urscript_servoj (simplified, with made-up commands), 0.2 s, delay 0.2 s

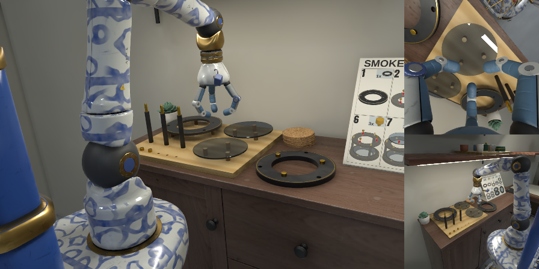R joints 2 7 1 107 0 67 -102, 445 -3 150, 0 0 -100, -20 98 0, 42, tips 0 -29 133, 25 14 133, -25 14 132. Torso joints 406. Base. Camera -363 -544 431, 76 56 -33, 57 -82 -9
servoj([0.0318, 0.1142, 0.0259, 1.8652, -0.0024, 1.1652, -1.7771])
rq_move(180)
set_thumb([0.000, -0.029, 0.133])
set_index([0.025, 0.014, 0.133])
set_middle([-0.025, 0.014, 0.132])
set_torso([0.406])
set_base([0.000, 0.000, 0.0000])

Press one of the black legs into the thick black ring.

servoj([-0.1196, 0.1706, 0.1182, 1.7367, -0.0194, 1.2332, -1.4397])
rq_move(179)
set_middle([-0.025, 0.015, 0.132])
set_base([0.000, 0.000, 0.0002])
